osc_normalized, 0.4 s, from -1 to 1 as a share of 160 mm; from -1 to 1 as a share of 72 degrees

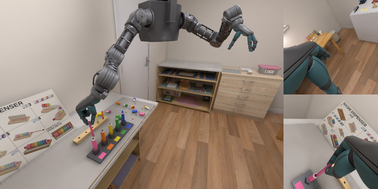R 375 -737 214, 1 0 -100, -51 -86 -1, 0, tips 15 36 125, 16 55 127, 7 44 66, -10 42 58. L 543 168 477, 0 0 -100, -100 0 0, 96, tips 15 12 123, 21 -106 124, 4 -106 125, -13 -107 122. Base. Camera 893 -798 570, -75 50 -43, 56 83 -1

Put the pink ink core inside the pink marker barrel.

[0.000, 0.010, -0.033, -0.040, 0.007, 0.000, 1.00, 0.000, 0.000, 0.000, 0.000, 0.000, 0.000, 0.000, 0.000, 0.000, 0.000, 0.000, 0.000, 0.000, 0.000, 0.000, 0.000, 0.000, 0.000, -1.00, 0.000, 0.000, 0.000, 0.000, 0.000, 0.000, 0.000, 0.000, 0.000, 0.000, 0.000, 0.000, 0.000, 0.000, 0.000]
